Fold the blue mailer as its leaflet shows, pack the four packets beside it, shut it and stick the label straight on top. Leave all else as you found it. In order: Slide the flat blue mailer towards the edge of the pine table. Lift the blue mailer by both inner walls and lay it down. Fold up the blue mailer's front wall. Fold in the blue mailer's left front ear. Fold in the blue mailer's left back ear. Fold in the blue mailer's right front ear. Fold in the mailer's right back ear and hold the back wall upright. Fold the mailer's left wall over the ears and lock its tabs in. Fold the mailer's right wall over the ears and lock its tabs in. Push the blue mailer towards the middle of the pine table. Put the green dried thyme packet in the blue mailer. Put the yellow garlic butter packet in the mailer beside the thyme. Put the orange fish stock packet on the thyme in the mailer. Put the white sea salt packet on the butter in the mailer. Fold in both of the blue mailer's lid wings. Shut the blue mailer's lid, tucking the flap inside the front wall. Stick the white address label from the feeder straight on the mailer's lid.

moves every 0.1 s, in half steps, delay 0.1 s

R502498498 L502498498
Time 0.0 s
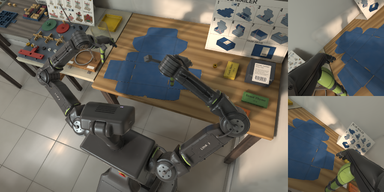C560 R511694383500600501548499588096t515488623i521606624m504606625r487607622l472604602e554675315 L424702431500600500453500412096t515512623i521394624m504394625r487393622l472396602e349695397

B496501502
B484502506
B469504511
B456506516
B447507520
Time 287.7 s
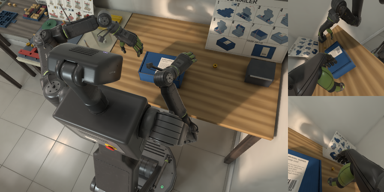C560 R523707408532586539556450566068t515505624i521589625m504589625r488589622l472592608e518735327 L454705431500600500406500535072t515496624i521410625m504409625r487409622l473409608e361661420

R516464513 L468472500l500499500
L471472499
R500496496500500500500 L482480499
Ll499498499
L501498497
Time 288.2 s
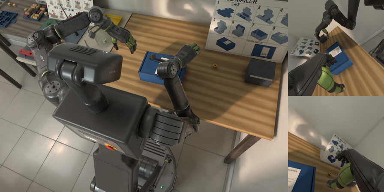C560 R527700411532587538556450566076t515501624i521592625m504593625r488592622l472594608e520731335 L446699432500600500406500535076t515499624i521408625m504408625r487407622l473408608e355660417

R502500499
Ll500500501
hold
Ll500501500
hold
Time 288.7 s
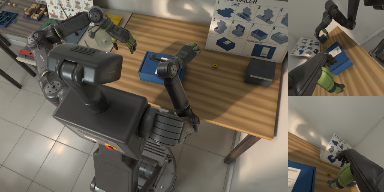C560 R527700411532587538556450566076t515501624i521592625m504593625r488592622l472594608e519731335 L446699432500600500406500535076t515499624i521408625m504408625r487407622l472406607e355660417

Ll500498499
hold
hold
hold
L501498497
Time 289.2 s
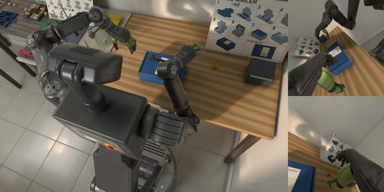C560 R527700411532587538556450566076t515501624i521592625m504593625r488592622l472594608e519731335 L446699432500600500406500535076t515499624i521408625m504408625r487407622l473409608e355660417

hold
hold
hold
hold
hold
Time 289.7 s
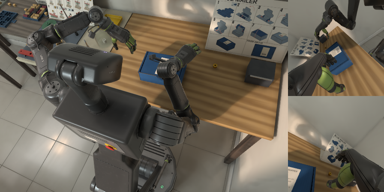C560 R527700411532587538556450566076t515501624i521592625m504593625r488592622l472594608e519731335 L446699432500600500406500535076t515499624i521408625m504408625r487407622l473409608e355660418

done
